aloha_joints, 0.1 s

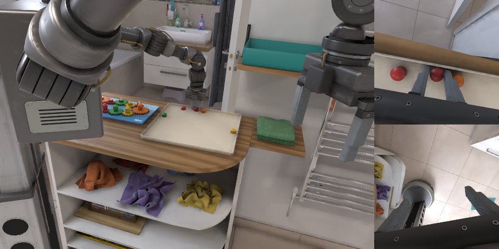R joints -30 137 33 101 -74 37 132, 476 -436 414, 0 0 -100, 0 -100 0, 110. L joints 74 40 -102 41 -60 -3 -28, 619 559 20, 13 19 -97, 84 -54 1, 31. Torso joints 791. Base. Camera 140 -755 619, 28 85 -45, 96 -28 6
[1.298, 0.698, -1.774, 0.714, -1.043, -0.059, -0.496, 0.28, -0.520, 2.396, 0.579, 1.761, -1.299, 0.654, 2.304, 1.00, 0.791, 0.000, 0.000, 0.000]

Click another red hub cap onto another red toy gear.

[1.298, 0.698, -1.774, 0.714, -1.043, -0.058, -0.496, 0.11, -0.520, 2.396, 0.579, 1.761, -1.299, 0.654, 2.304, 1.00, 0.791, 0.000, 0.000, 0.000]
